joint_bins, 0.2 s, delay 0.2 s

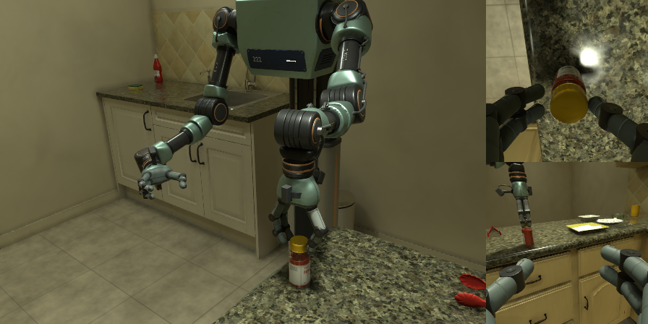R joints 20 -2 58 94 -64 -13, 615 -7 105, 42 91 0, 91 -42 0, 69, tips 0 -44 146, 12 43 147, -12 43 147. L joints 47 19 53 13 -100 -107, 625 416 100, 1 0 -100, 9 100 0, 45, tips 0 31 145, 12 -31 146, -12 -31 146. Torso joints 855. Camera 1227 815 548, -70 -62 -35, -65 76 -5

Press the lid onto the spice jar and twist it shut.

128 128 128 128 128 128 142 128 128 128 128 128 128 128 128 128 128 128 130 128 126 128 105 128 130 128 128 126 128 128 126 128 128
